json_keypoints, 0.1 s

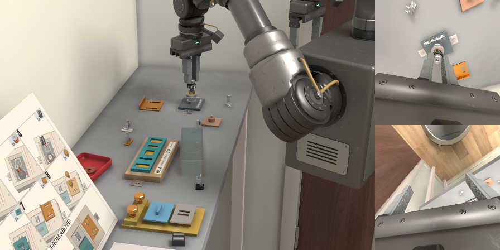R 273 -160 1051, 0 0 -100, 0 100 0, 110. L 535 -18 942, 0 0 -100, 19 98 0, 17. Base. Camera -438 1256 1562, 55 -71 -43, -79 -61 -1
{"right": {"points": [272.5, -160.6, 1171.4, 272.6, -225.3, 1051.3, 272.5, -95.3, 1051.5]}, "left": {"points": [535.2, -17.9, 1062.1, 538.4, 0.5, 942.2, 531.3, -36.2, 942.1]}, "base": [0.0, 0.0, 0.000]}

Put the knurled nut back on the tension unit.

{"right": {"points": [272.9, -160.5, 1171.3, 273.0, -225.2, 1051.2, 272.9, -95.2, 1051.5]}, "left": {"points": [535.5, -18.0, 1060.1, 539.9, 7.8, 940.1, 530.2, -43.7, 940.1]}, "base": [0.1, 0.0, 0.000]}
